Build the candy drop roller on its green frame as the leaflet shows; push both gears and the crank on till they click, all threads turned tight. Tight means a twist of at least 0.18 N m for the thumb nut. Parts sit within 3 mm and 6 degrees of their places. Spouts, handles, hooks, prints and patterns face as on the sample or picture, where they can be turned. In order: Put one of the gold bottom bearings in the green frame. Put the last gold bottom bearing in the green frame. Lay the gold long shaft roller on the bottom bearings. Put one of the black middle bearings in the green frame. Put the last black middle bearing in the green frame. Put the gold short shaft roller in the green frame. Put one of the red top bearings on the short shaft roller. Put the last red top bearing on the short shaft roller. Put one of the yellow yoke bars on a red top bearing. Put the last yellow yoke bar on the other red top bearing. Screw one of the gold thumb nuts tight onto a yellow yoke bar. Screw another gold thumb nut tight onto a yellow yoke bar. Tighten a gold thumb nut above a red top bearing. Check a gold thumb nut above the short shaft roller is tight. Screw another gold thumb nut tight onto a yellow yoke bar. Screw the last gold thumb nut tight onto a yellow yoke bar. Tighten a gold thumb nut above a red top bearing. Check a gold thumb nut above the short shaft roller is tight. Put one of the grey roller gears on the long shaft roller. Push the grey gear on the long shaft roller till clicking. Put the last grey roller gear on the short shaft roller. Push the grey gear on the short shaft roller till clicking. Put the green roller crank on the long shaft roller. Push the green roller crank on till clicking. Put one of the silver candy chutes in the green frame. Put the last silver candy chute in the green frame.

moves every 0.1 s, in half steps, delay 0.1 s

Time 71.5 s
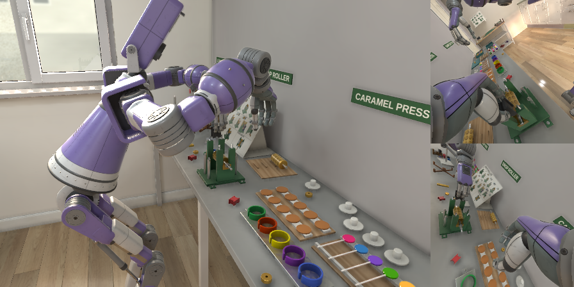C521 R533570479500600500550500587038t515520624i521573625m504573626r487574622e472555416 L500600561500600500465500594020t515471624i521436626m504436626r488442622e448557642

L497512499500498500500
L499512498
L499512498
L500512500501500502500
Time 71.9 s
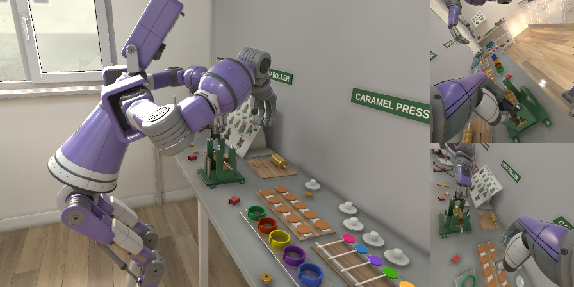C521 R533570479500600500550500587038t515520624i521573625m504573626r487574622e472555416 L499602560501600500465500594020t515471624i521436626m504436626r488442622e448558642

L498512501
L500512500
L500508500
hold
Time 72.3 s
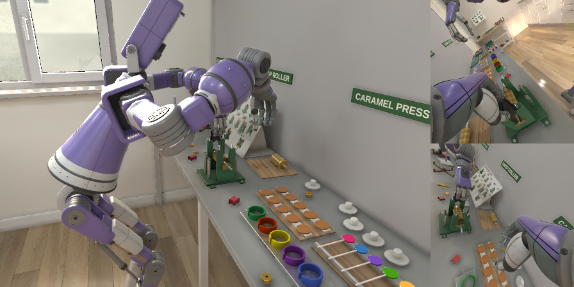C521 R533570479500600500550500587038t515520624i521573625m504573626r487574622e472555416 L499604560500600500465500594020t515471624i521436626m504436626r488442622e448559642

Lt502483495
hold
hold
L498512501
L498528501
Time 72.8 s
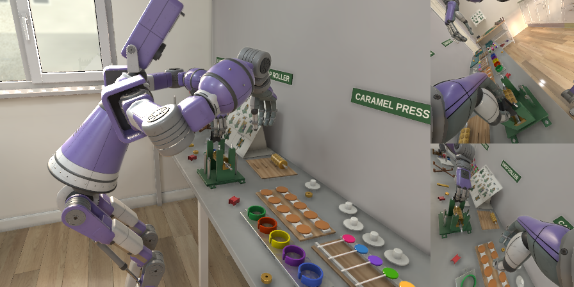C521 R533570479500600500550500587038t515520624i521573625m504573626r487574622e472555416 L499605560500600500465500594020t515471624i521436626m504436626r488442622e448559642

L500542500e498514501
L500546500
L498544501
L498540501r500503499
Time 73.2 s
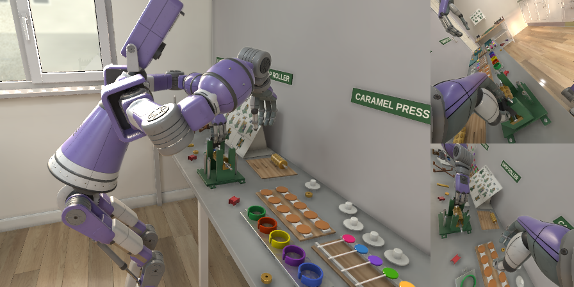C521 R533570479500600500550500587038t515520624i521573625m504573626r487574622e472555416 L499613560500600500465500594020t515471624i521437626m504436626r488441622e448562642

L498530501
L498522501
L498512501
hold
